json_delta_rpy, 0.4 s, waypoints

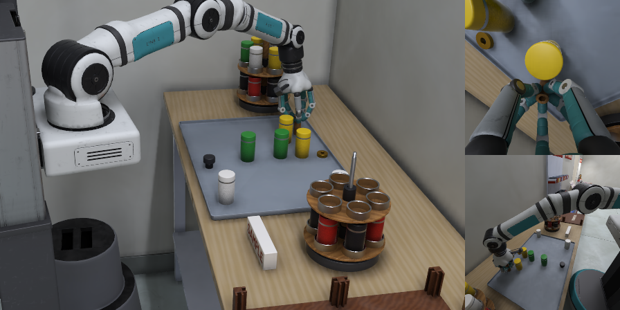R 755 295 62, 13 -12 -98, 32 95 -7, 17, tips 0 -16 146, 16 -5 146, 10 14 145, -10 14 146, -15 -5 145. Base. Camera -131 -1327 873, 34 82 -46, 93 -37 3

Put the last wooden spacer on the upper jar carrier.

{"arm": {"position": {"x": 0.1, "y": -1.4, "z": 0.5}, "grip": 0.01, "thumb": {"thumb_x": 0.0, "thumb_y": 9.0, "thumb_z": -5.4}, "index": {"index_x": -12.4, "index_y": 3.5, "index_z": -6.9}, "middle": {"middle_x": -7.5, "middle_y": -10.2, "middle_z": -7.3}, "ring": {"ring_x": 8.0, "ring_y": -10.6, "ring_z": -7.0}, "little": {"little_x": 10.2, "little_y": 3.4, "little_z": -5.7}}, "base": {"forward": -0.1, "left": 0.1, "turn_left": 0.0}}
